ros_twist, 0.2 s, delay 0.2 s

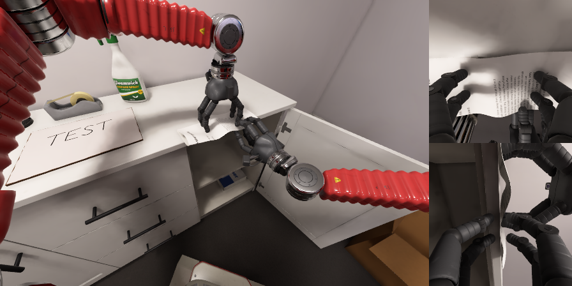R 583 39 821, 71 70 0, 0 0 100, 17, tips 18 -17 147, 18 16 146, -18 16 147, -18 -17 147. L 579 113 834, 0 0 -100, 68 -73 0, 98, tips 18 57 146, 18 -57 147, -18 -57 147, -18 58 146. Head 16 44. Camera 190 22 1119, 69 20 -70, 28 -96 0

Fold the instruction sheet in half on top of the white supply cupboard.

right_twist: {linear: {x: 0.000, y: 0.000, z: 0.000}, angular: {x: 0.00, y: 0.00, z: 0.00}}
right_gripper: {position: 0.004}
right_thumb: {thumb_x: 0.000, thumb_y: 0.013, thumb_z: 0.000}
right_index: {index_x: 0.000, index_y: -0.014, index_z: -0.001}
right_middle: {middle_x: 0.000, middle_y: -0.009, middle_z: 0.000}
right_ring: {ring_x: 0.000, ring_y: 0.008, ring_z: 0.000}
left_twist: {linear: {x: 0.000, y: 0.000, z: 0.000}, angular: {x: 0.00, y: 0.00, z: 0.00}}
left_gripper: {position: 0.099}
left_thumb: {thumb_x: 0.000, thumb_y: 0.000, thumb_z: 0.000}
left_index: {index_x: 0.000, index_y: 0.000, index_z: 0.000}
left_middle: {middle_x: 0.000, middle_y: 0.000, middle_z: 0.007}
left_ring: {ring_x: 0.000, ring_y: 0.000, ring_z: 0.000}
head: {pan: 0.00, tilt: 0.00}
